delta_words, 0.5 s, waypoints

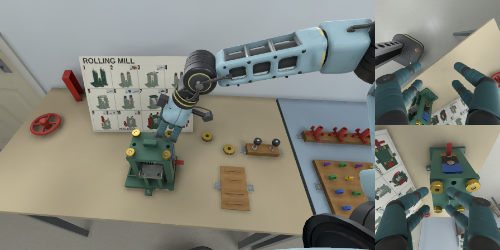R -66 425 320, -42 91 3, -8 0 -100, 30, tips 19 -23 131, 19 23 131, -19 23 131, -19 -23 131. L -460 358 85, 1 100 0, -72 1 70, 56, tips 19 36 131, 19 -36 131, -19 -36 131, -19 36 131. Base. Camera 1487, 0 78 62, 100 0 0

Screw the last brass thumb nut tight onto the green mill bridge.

R right 8 up 2 near 15 tipnear 1 ccw 77 tipleft 1 close 1t500500500i500500500m500500500r500500500 L left 1 open 1t500500500i500500500m500500500r500501500
